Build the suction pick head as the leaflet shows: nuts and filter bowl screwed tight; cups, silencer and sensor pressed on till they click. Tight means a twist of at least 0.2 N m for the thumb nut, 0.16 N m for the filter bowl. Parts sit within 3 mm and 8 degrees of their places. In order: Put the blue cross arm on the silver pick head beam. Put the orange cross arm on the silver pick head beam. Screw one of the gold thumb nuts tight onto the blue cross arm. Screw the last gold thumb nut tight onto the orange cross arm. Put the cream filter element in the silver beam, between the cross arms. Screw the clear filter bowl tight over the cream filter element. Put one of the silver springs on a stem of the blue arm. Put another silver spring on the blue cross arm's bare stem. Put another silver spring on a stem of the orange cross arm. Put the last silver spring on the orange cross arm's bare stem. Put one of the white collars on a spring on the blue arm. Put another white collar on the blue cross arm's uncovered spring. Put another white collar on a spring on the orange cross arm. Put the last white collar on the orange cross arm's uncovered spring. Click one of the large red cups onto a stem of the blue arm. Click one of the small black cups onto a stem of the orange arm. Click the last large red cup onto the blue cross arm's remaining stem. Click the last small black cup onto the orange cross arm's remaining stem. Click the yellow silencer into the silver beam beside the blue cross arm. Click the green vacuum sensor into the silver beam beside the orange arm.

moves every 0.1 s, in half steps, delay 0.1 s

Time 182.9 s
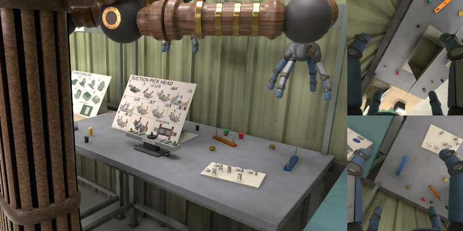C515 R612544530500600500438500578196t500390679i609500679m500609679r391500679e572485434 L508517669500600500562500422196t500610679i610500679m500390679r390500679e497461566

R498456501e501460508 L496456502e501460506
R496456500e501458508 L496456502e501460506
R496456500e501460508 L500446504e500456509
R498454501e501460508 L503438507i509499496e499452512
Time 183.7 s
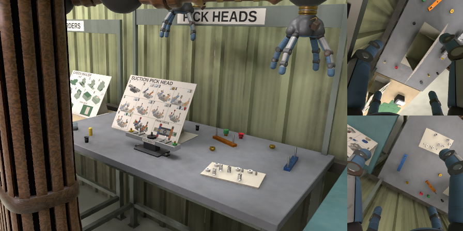C515 R611524530500600500438500578196t500390679i609500679m500609679r391500679e572466435 L506500666498600500561501421196t500610679i584505687m500390679r390500679e498443564

R500470504e502468504 L512456521i544493481e498458516
R499474507e501468502 L512466521i551492478e499460513
R499484507e500480500 L512474521i556492475e499474513
Li560491472
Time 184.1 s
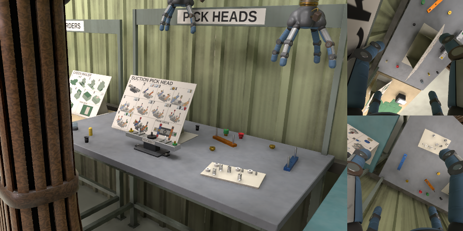C515 R611519530500600500438500578196t500390679i609500679m500609679r391500679e572460435 L505494666498600500560501420196t500610679i583505686m500390679r390500679e498436564

L515488524i560490472
Li560490471
Li560489471
R500500504 Li561489470
Li562488469
L517490523501494497500i562488468
L520494520503498497500i563487467
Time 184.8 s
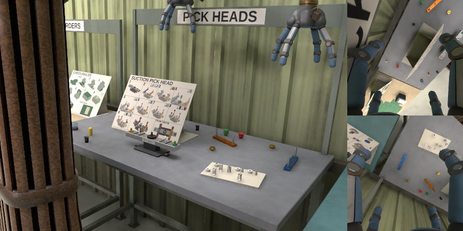C515 R611519530500600500438500578196t500390679i609500679m500609679r391500679e572460436 L505494666498600499560500420196t500610679i586504686m500390679r390500679e498437565

L524502515503500497500i563487467
L529510511504504498500i564489466e505520496
L533518505504510500500i565493465e507532490
L539528500503514503500i565496465e507538486
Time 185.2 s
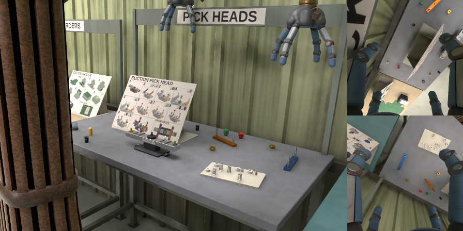C515 R611519530500600500437500578196t500390679i609500679m500609679r391500679e572460436 L506495664500600502556502417196t500610679i587492686m500390679r390500679e499440561

L546536495502520504500i563500465e508546488
L547536492502524505500i558500466e506548480
L544534487505526506500i550501468e505552478
L542532481505530506500i540501472e504556474
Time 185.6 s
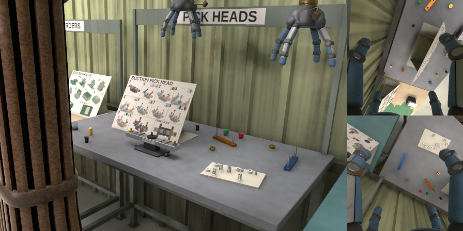C515 R611519530500600500438500578196t500390679i609500679m500609679r391500679e572460435 L511504660499600506543506410196t500610679i616492678m500390679r390500679e500451553

L537530475505532506500i527501479e501560469
L529530467506532504500i513501488e498562466
L520534462507532506500i499502499e494568463
L514538459509536505500i475506517e491570456
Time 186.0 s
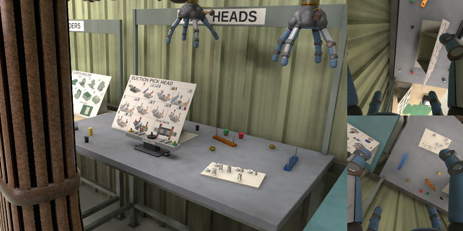C515 R613520530499600500438500578196t500390679i609500679m500609679r391500679e572460434 L520512654498599512518513402196t500610679i644493657m500390679r390500679e500466544

L514534459511538504500i470506519e487572456
L516536458510540507500i472505517e483576457
L519536459511540506500e479572457
L520536461511540506500i492501504e475574459
